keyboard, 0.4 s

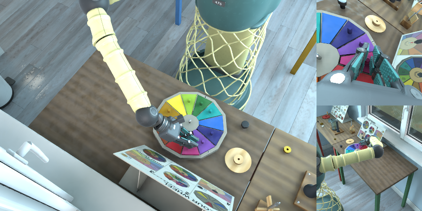R 94 1112 431, 74 63 -23, -21 -10 -97, 13. Camera 1977, -3 88 48, 100 4 0

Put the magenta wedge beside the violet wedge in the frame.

> d1 f5 w2 i4 x13
